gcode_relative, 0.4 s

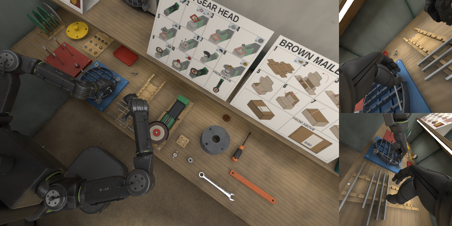R 533 -144 132, 2 4 -100, 35 94 4, 38, tips 13 14 104, 20 65 106, 6 64 105, -8 34 55, -18 32 50. L 545 25 96, 7 1 -100, -100 1 -7, 13, tips 13 -26 104, 20 -52 106, 5 -52 105, -8 -34 56, -18 -33 50. Base. Camera 345 -504 1013, 29 18 -94, 57 -82 2

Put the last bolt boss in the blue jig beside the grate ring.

T1 G91 G1 X-8.8 Y-96.0 Z12.1 A-0.5 B0.5 C-7.9 S38.0
T2 G91 G1 X19.3 Y-89.7 Z-21.5 A0.1 B2.9 C0.2 S13.7
